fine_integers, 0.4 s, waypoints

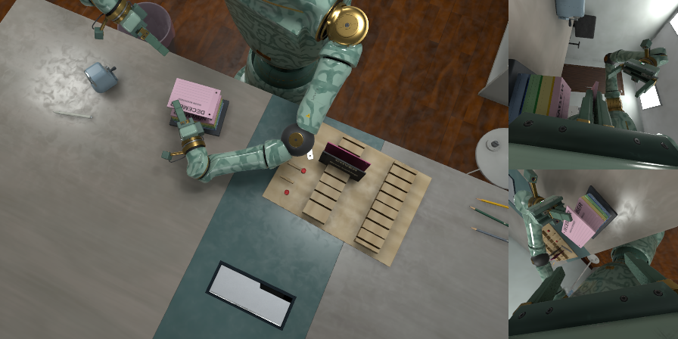R 415 -189 985, -12 62 -77, -28 -77 -57, 110. L 503 -78 874, -52 -85 6, -6 11 99, 4. Base. Camera 765 429 1991, -20 -17 -96, -59 81 -2
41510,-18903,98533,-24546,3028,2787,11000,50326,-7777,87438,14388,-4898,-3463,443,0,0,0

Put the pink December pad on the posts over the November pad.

41511,-18929,98494,-24528,3009,2859,11000,50326,-7777,86038,14494,-4937,-3410,44,21,-10,5
